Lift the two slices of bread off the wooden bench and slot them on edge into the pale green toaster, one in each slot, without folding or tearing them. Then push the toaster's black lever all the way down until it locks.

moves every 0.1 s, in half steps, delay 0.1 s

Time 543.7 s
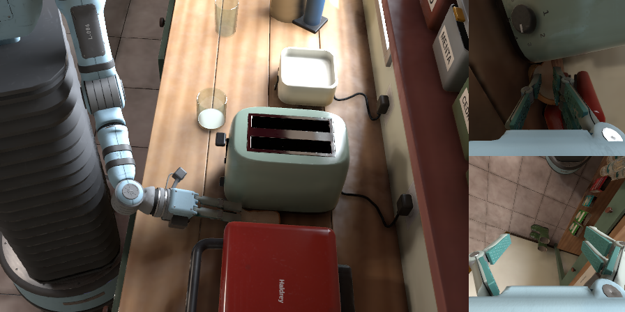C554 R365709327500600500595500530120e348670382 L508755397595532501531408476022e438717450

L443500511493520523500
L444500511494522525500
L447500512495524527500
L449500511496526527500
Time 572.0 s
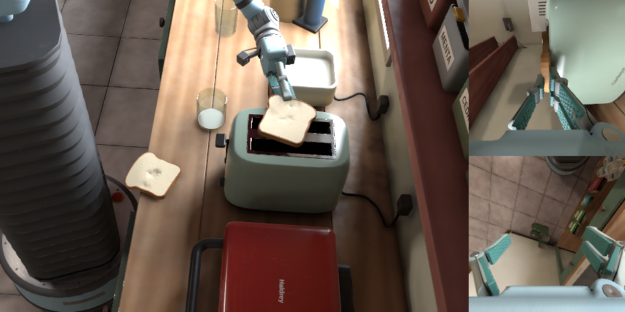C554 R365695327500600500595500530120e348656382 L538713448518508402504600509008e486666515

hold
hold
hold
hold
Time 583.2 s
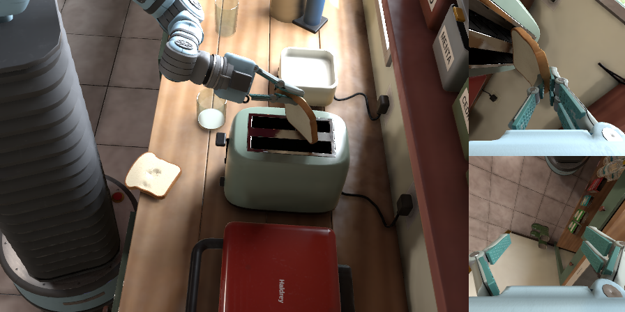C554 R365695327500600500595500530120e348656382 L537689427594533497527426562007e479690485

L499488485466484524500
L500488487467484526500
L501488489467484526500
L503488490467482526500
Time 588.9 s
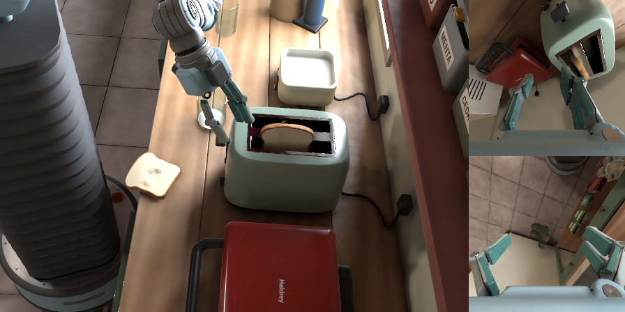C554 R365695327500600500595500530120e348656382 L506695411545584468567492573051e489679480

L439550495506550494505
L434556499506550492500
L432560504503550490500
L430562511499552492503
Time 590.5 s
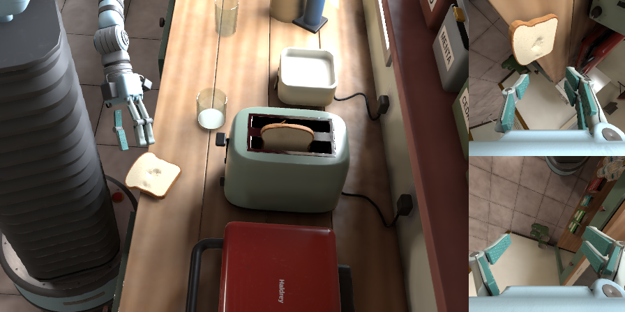C554 R365695327500600500595500530120e348656382 L453740435525558423570434473066e429687536

L483546506502502489500
L494526502
hold
hold
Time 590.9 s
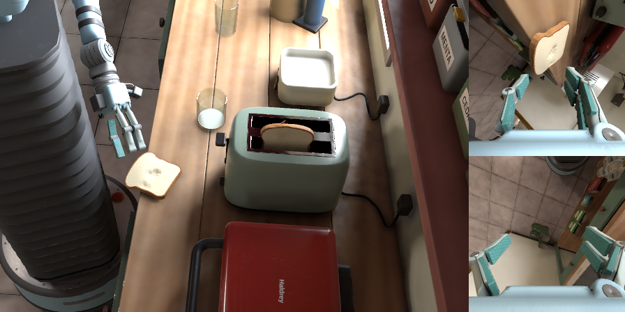C554 R364695327500600500595500530120e348656382 L448750438532555423559425471066e415689532

hold
L500500500
hold
L502514499
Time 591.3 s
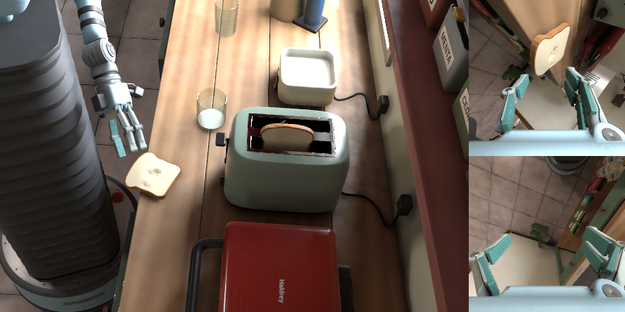C554 R365695327500600500595500530120e348656382 L449750438532555423560425471066e416689533

L508540497
L514550491
L524542483
L531528479
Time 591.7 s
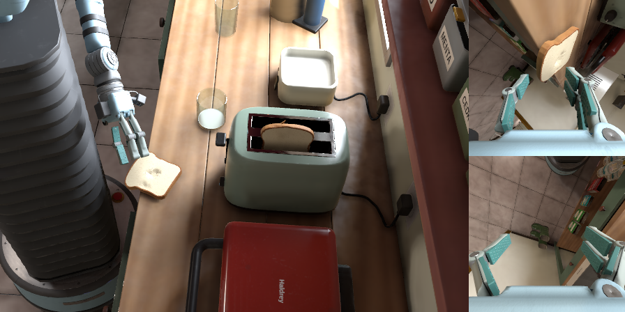C554 R364695327500600500595500530120e348656382 L450757437532555423560425471066e418692529

L535514473
L524498479
L501486497
L490482508500500500471
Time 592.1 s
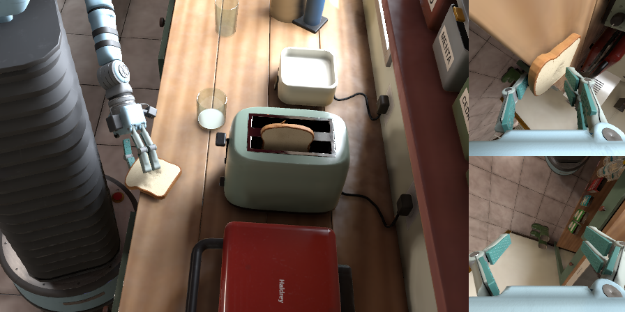C554 R365695327500600500595500530120e348656382 L457760431531555423560425471066e425697525

L489480506
L494486502500500500460
L499492498500500500460
L501494497500500500473
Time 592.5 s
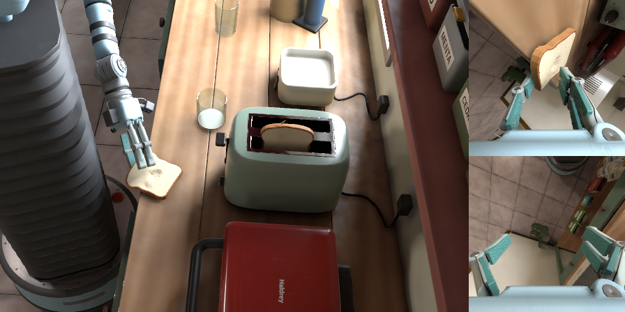C554 R364695327500600500595500530120e348656382 L455757433531556423560426471036e423695527

hold
L500500500500500500497
hold
L500500500
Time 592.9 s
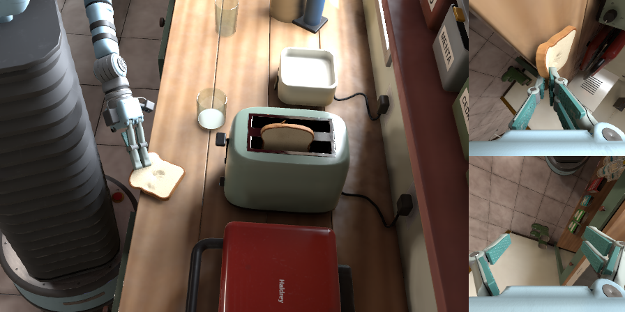C554 R365695327500600500595500530120e348656382 L455756432531556423560426471003e423695527

hold
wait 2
L502496499
L516484492499494503500
L537466483497488510500
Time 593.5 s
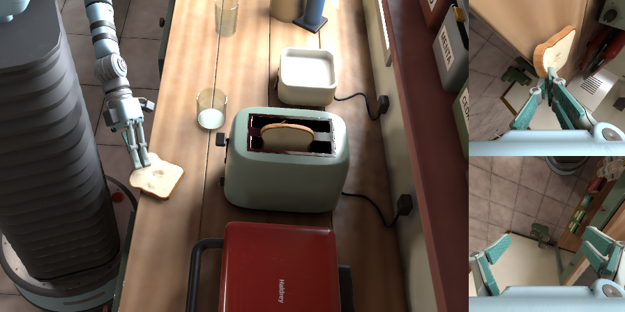C554 R365695327500600500595500530120e348656382 L455756432531556423560426471001e423695527

L552444467493484517500
L562428453491478524500
L558418442491476530500
L550414436490478533500
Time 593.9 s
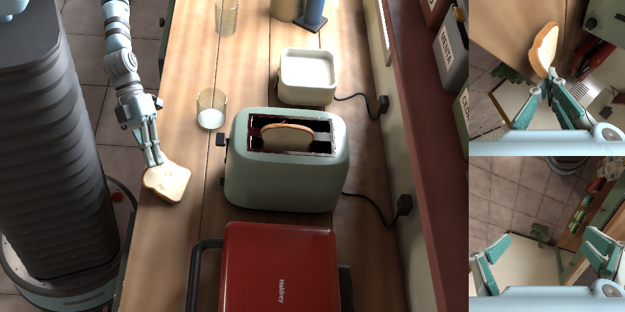C554 R364695327500600500595500530120e348656382 L466745425533557425572433482001e437695526

L544410436493480534500
L539408440495478534500
L539406447496476533500
L545402457500474530500
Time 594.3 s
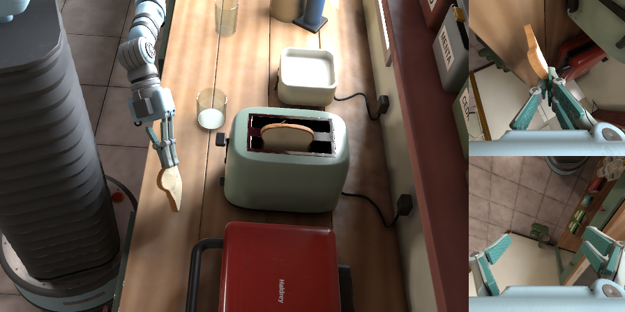C554 R365695327500600500595500530120e348656382 L476725412529562427589455498001e462693514

L554400473505468526500
L561404487505462521500
L568406502505456515500
L575410515504452511500
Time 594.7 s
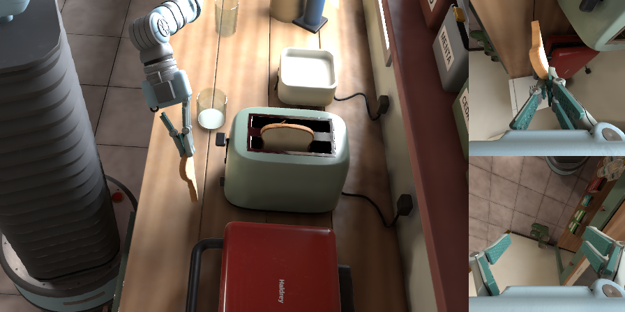C554 R365695327500600500595500530120e348656382 L487704405532570436595474519001e486679498

L576416525501450510500
L574424532499450509500
L574432536496446508500
L572442537494446508500
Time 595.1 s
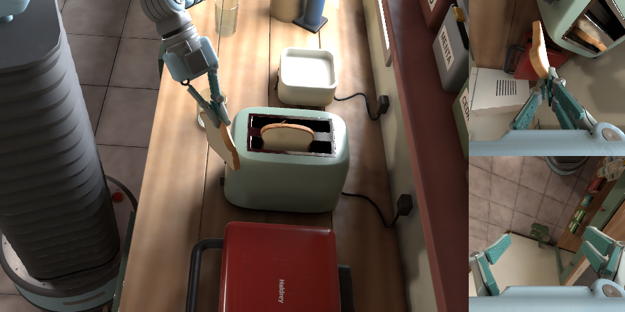C554 R365695327500600500595500530120e348656382 L503685410546575452584482552001e496661492

L570454537492448509500
L569464540492448509500
L567478541492448509500
L567496541493448511500
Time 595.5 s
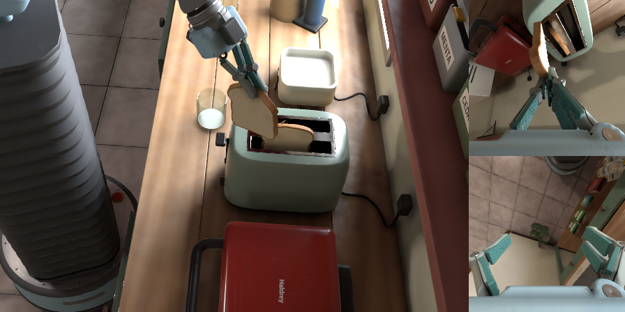C554 R365695327500600500595500530120e348656382 L518674418556577468558491581001e499652491

L571520541495448510500
L569542542499450509500
L555550538501460508500
L535546528504474505500
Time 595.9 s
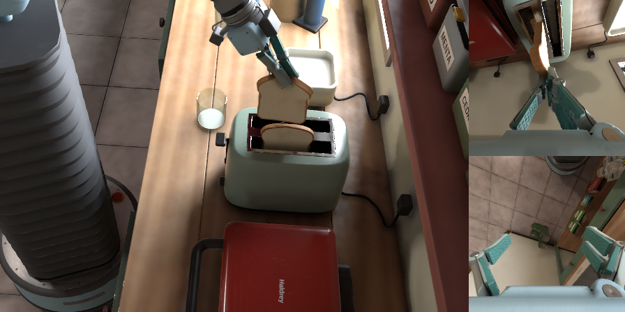C554 R364695327500600500595500530120e348656382 L534677428557581488524498597001e499652490

L518530517
L506512504502496499500
L498504501
hold
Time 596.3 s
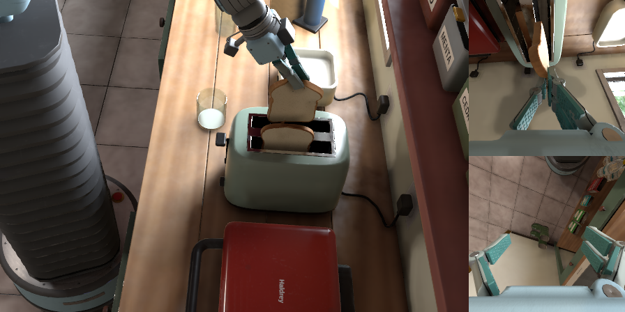C554 R365695327500600500595500530120e348656382 L539683431556583496512497599001e498655490

hold
hold
hold
hold
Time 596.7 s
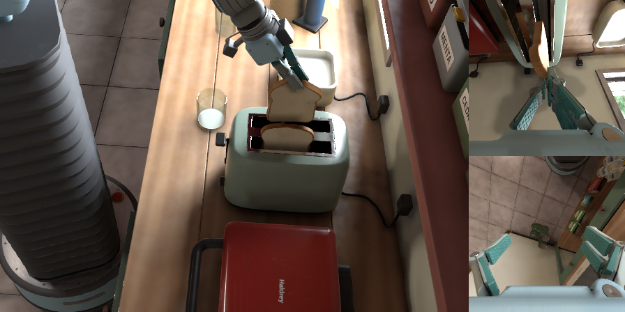C554 R365695327500600500595500530120e348656382 L538683431556583496512497599001e498655490

hold
hold
hold
hold
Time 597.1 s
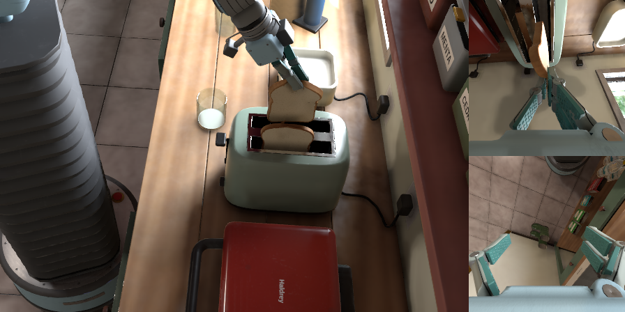C554 R365695327500600500595500530120e348656382 L538683431556583496512497599001e498655490

hold
L501512502500504500500
L501526502500506500500
L499536503500504500500
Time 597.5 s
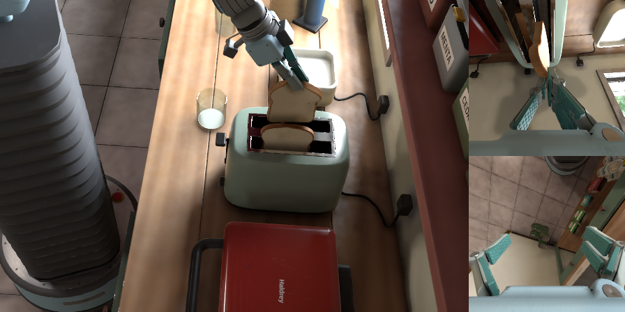C554 R365695327500600500595500530120e348656382 L538685431556583495513497599001e499654491

L498542501
L499546498
L499548498
L500552500
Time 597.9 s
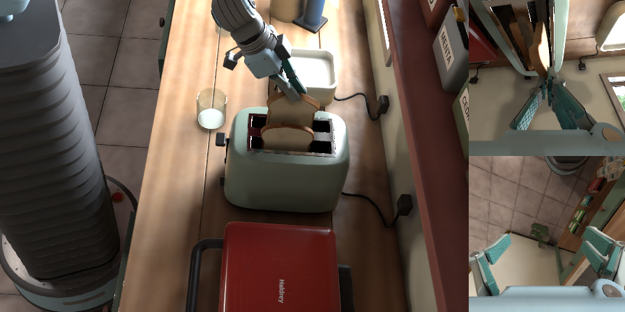C554 R365695327500600500595500530120e348656382 L539694432556583494515497599001e498656493

L500550500
L497540499
L497532499
L498516501
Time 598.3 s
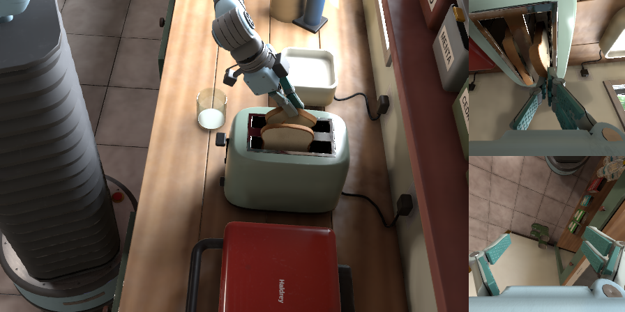C554 R365695327500600500595500530120e348656382 L539705431556583494515497599001e495663493

L498504501
hold
hold
hold
